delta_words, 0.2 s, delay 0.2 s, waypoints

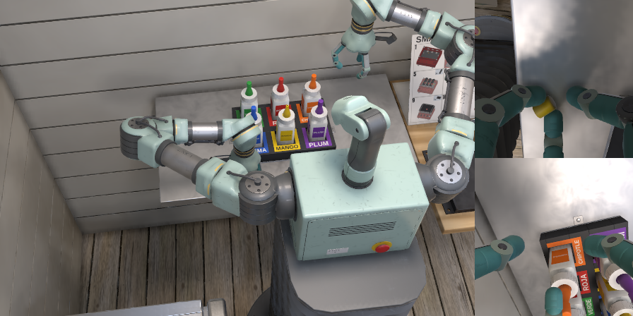R 315 1260 1229, -1 100 1, -60 0 -80, 60, tips 0 -38 146, 33 19 146, -33 19 146. L -8 1479 976, 0 100 0, -63 0 78, 18, tips 0 22 146, 16 -8 149, -11 -7 146. Base. Camera 1497, -2 81 58, 100 2 0

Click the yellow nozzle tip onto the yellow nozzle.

R right 1 tipleft 1 open 1t500499500i500500500m499500500 L up 20 tipaway 0 close 15t500501501i494501498m507501497 B500500500
